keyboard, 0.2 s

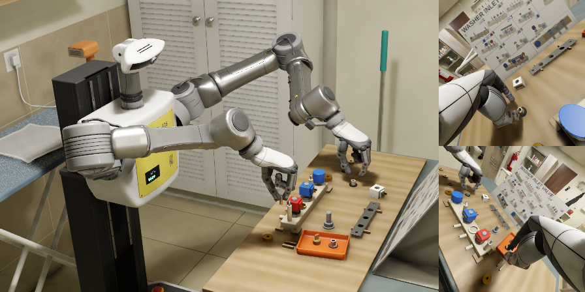R 111 813 1446, 4 100 0, 100 -4 -4, 0, tips 17 40 134, 18 59 135, 7 48 68, -11 46 60. L 345 896 1715, 4 100 -3, -85 6 53, 12, tips 15 -31 134, 16 -71 135, 7 -47 80, -11 -43 71. Base. Camera 954, -2 42 91, 100 6 0

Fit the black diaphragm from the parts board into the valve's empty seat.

L> a2 f14 s1
